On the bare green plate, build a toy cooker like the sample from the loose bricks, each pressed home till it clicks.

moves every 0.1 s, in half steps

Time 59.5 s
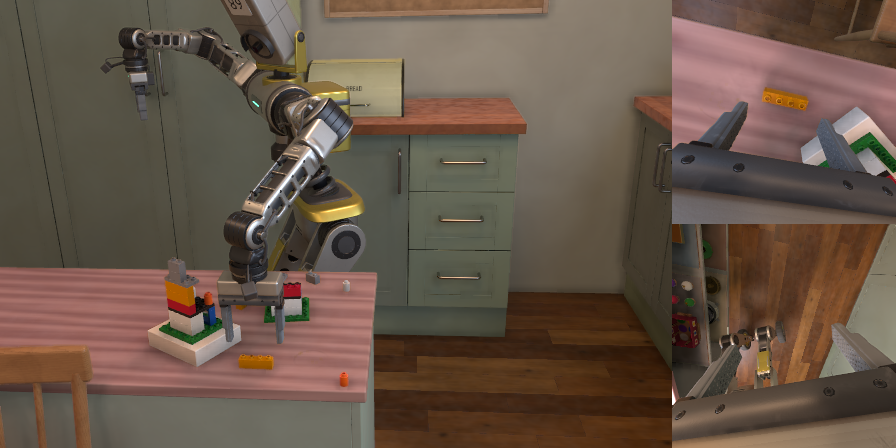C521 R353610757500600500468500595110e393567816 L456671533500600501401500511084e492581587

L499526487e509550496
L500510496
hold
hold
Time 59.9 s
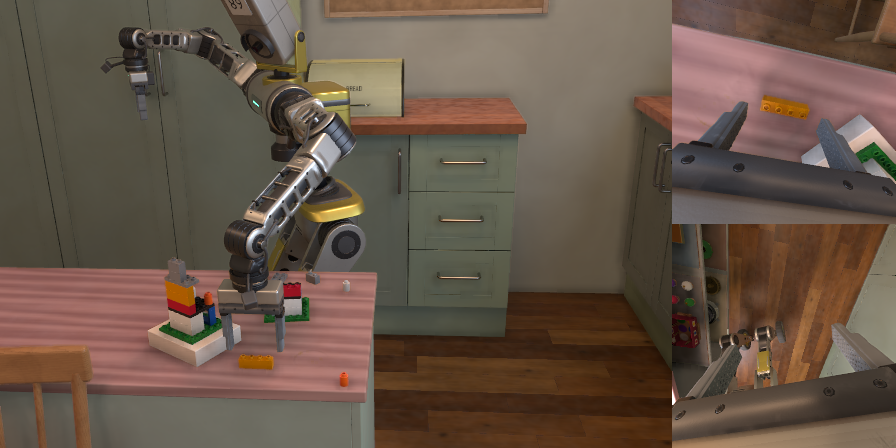C521 R353610757500600500468500595110e393567816 L457673532500600501401500511084e493587586

L498504501
L498518501
L500534500
L502538499
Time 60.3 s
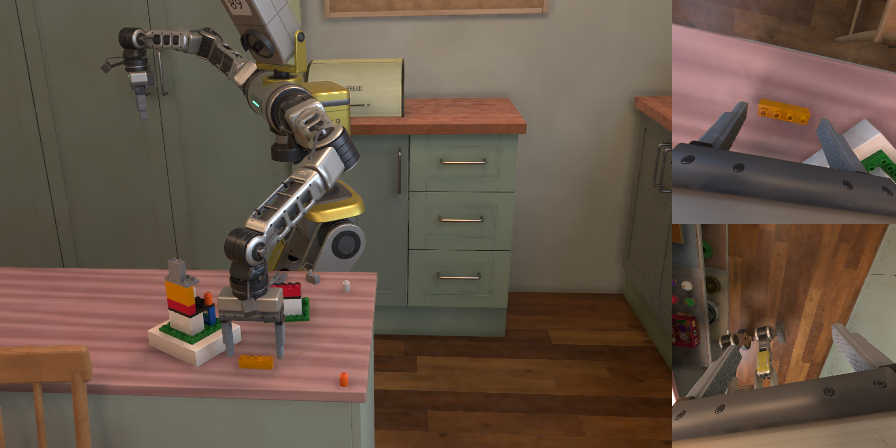C521 R353610757500600500468500595110e393567816 L457678532500600501401500511084e495594586

L501532497
L496518500498500501500
hold
hold
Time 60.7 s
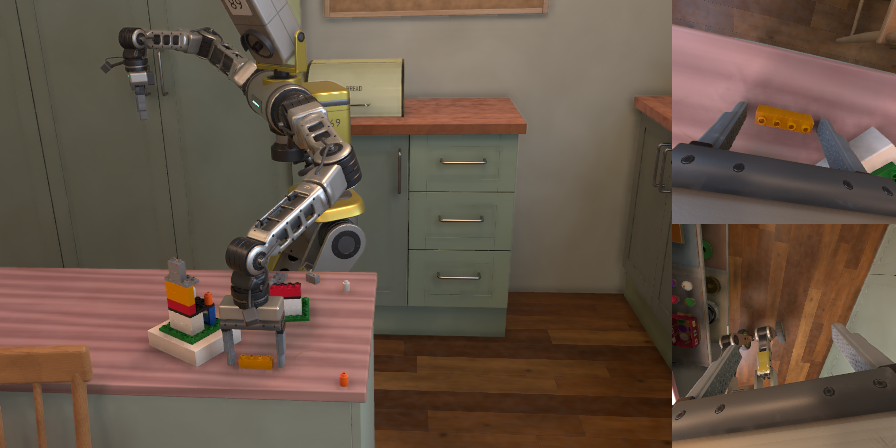C521 R353610757500600500468500595110e393567816 L456681532500600500401500511084e496603587

hold
L500500500500500500460
L500500500500500500460
L500500500500500500460
L500500500500500500460
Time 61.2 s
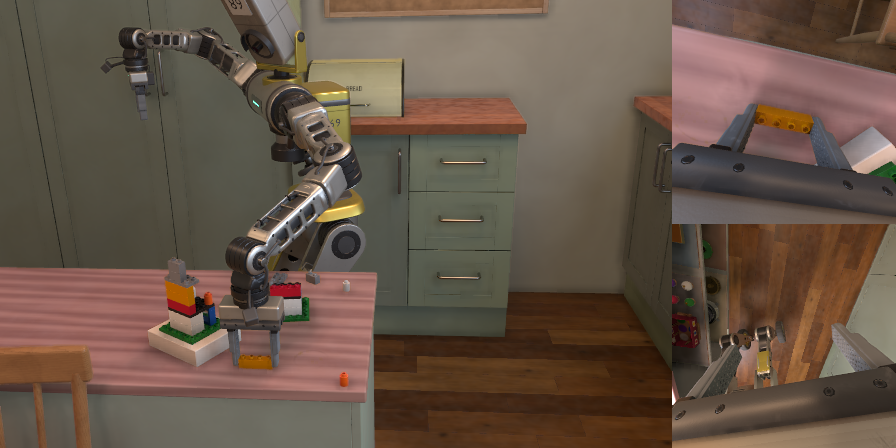C521 R353610757500600500468500595110e393567816 L456681532500600500401500511062e496603587

L500498500500500500490
L501486502500500500490
L497472508500500500490e480410489
L500470520
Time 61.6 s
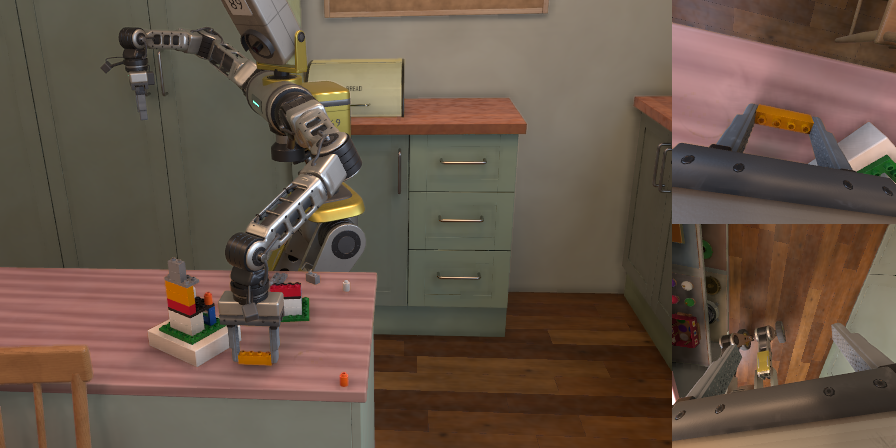C521 R353610757500600500468500595110e393567816 L456678533500600500401500511062e495593586

L508472527500496500500
L512474532
L511476534503496501500
L511474548502496499500
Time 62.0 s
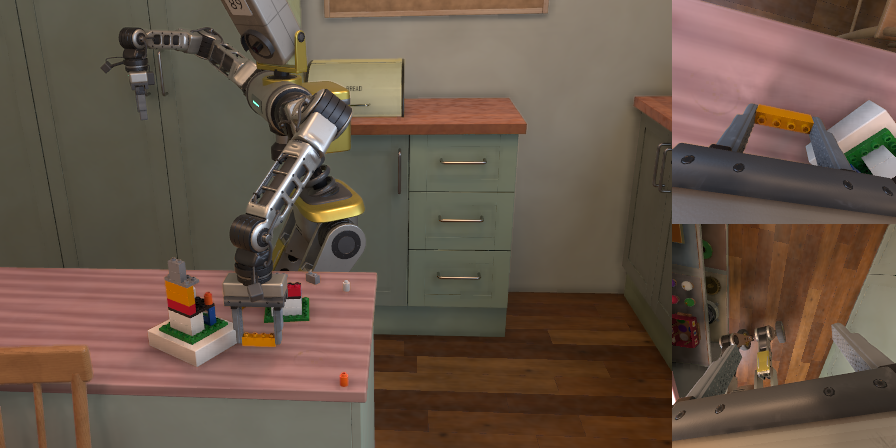C521 R353610757500600500468500595110e393567816 L458672540500600500400500509062e491575588

L515468570500494500500
L522462587500492500500e500406538
L523462593502490499500
L521464594502490499500
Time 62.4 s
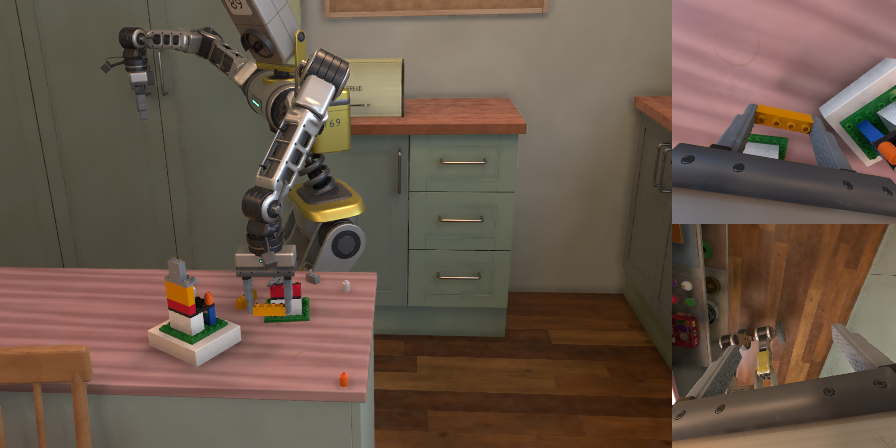C521 R353610757500600500468500595110e393567816 L462664557500600499400500503062e491556596

L521466594502492499500
L519474590502492499500
L518486582502494499500
L512502560502496499500
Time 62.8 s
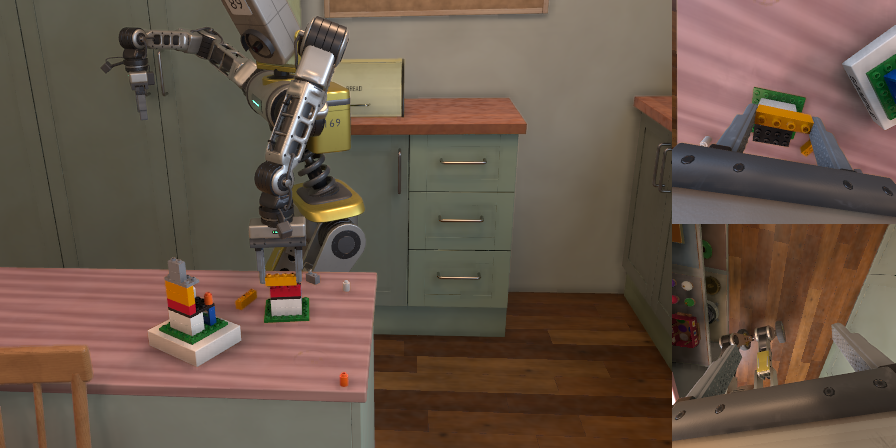C521 R353610757500600500468500595110e393567816 L466659577500600499400500496062e491542606

L507518530e502502499
L502520510e505512491
Le502508495
hold
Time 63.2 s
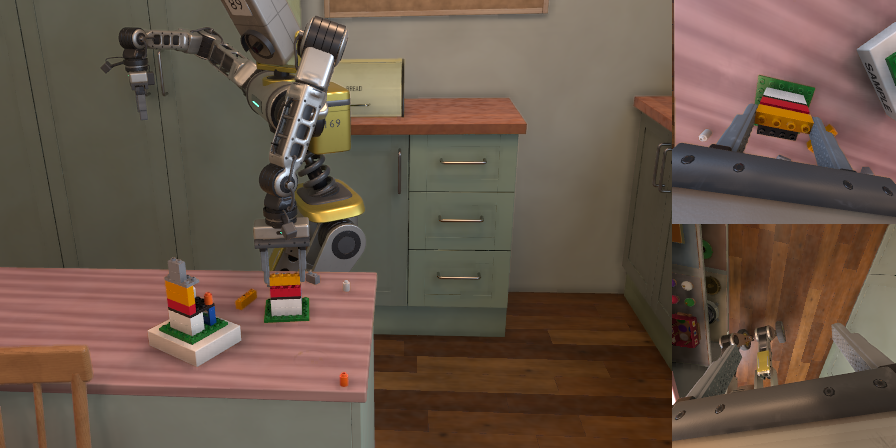C521 R353610757500600500468500595110e393567816 L467662581501600500400501495062e491543605

L500500500
L500502500
L500504500
L500506500
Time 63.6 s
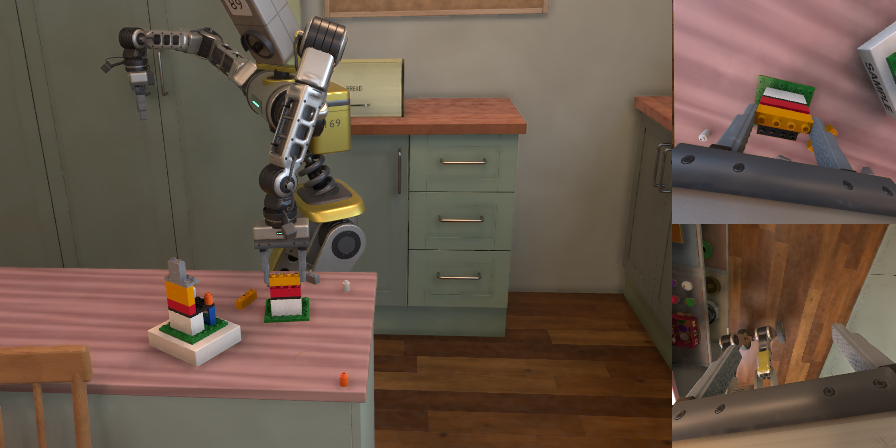C521 R353610757500600500468500595110e393567816 L467662581501600500400501496062e491543605

L499510498
L499514498
L499522498
L499528498
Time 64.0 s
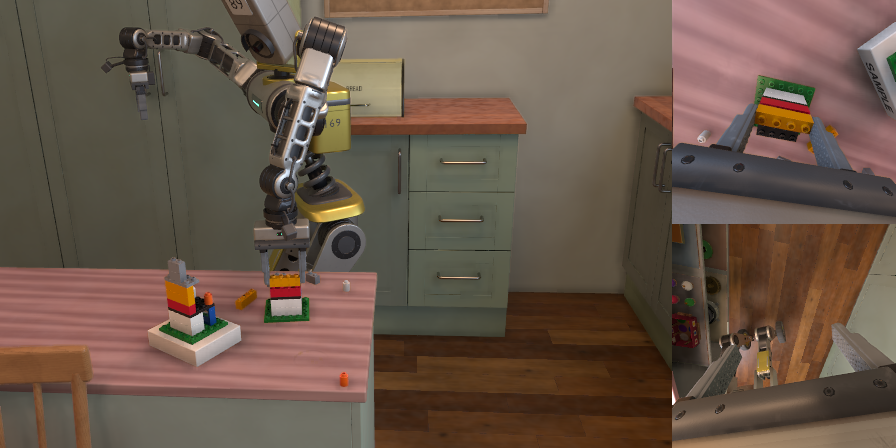C521 R353610758500600500468500595110e393567816 L467663581500600499400500496062e491544604

L499532498
L499532498503500501500
hold
hold
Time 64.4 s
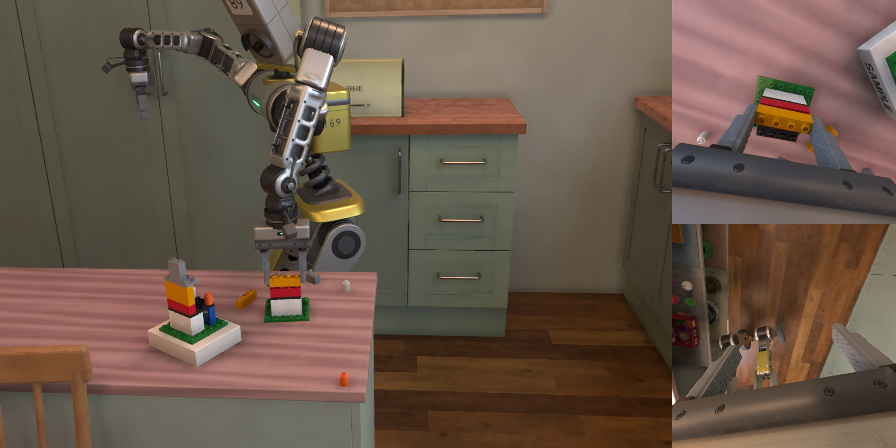C521 R353610758500600500468500595110e393567816 L467663581500600499400500496062e491544604

L500516500
L500502500
L500498500
hold
